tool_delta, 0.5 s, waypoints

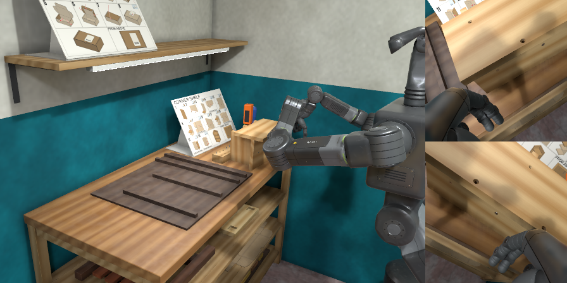R 426 556 1641, 20 95 -22, -78 29 55, 46, tips 15 16 125, 24 77 125, 6 77 125, -10 40 66, -21 39 59. L 322 554 1478, 36 93 0, 78 -30 -54, 46, tips 15 -16 124, 24 -77 125, 6 -77 125, -10 -40 66, -22 -39 60. Base. Camera 689, 1 34 94, 100 -3 0

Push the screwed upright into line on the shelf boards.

R499501506500500500501t500500500i500500500m500500500l500500500 L500499505500500500501t500500500i500500500m500500500r500500499l500500500 B500500500
